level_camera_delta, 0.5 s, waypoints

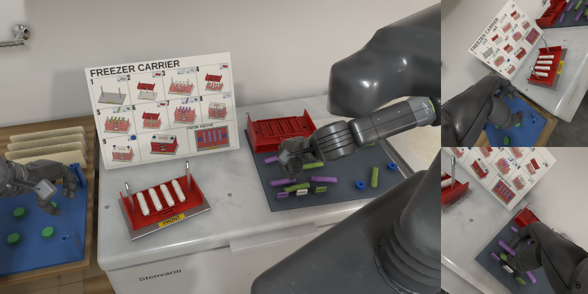R 179 674 608, 0 100 0, -36 0 93, 13, tips 15 33 124, 24 61 125, 6 60 125, -10 40 66, -21 39 59. L -333 590 448, 0 100 0, -24 0 -97, 31, tips 15 -24 124, 23 -70 125, 6 -70 125, -10 -40 66, -21 -39 60. Base. Camera 782, 0 69 72, 100 0 0

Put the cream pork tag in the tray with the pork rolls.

R547541502500522500501t500499500i500500500m500501500r500500499l500500500 L499500500500500500501t500500500i500500500m500500500r500500499l500500500 B500499500
